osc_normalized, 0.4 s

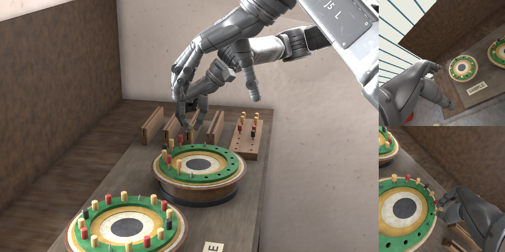R 526 -117 150, 3 1 -100, 99 13 3, 6, tips 15 36 125, 24 57 126, 7 57 125, -10 40 61, -21 40 56. L 414 319 394, 0 0 -100, -100 5 0, 96, tips 15 12 123, 21 -106 124, 4 -106 125, -13 -107 122, -28 -104 102. Base. Camera 347 998 620, 15 -91 -39, -99 -16 0

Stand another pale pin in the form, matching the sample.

[-0.014, -0.010, 0.000, 0.000, 0.000, 0.000, 1.00, 0.000, 0.000, 0.000, 0.000, 0.000, 0.000, 0.000, 0.000, 0.000, 0.000, 0.000, 0.000, 0.000, 0.000, 0.000, 0.000, 0.000, 0.000, 0.000, 0.000, 0.000, -1.00, 0.000, 0.000, 0.000, 0.000, 0.000, 0.000, 0.000, 0.000, 0.000, 0.000, 0.000, 0.000, 0.000, 0.000, 0.000, 0.000, 0.000, 0.000]
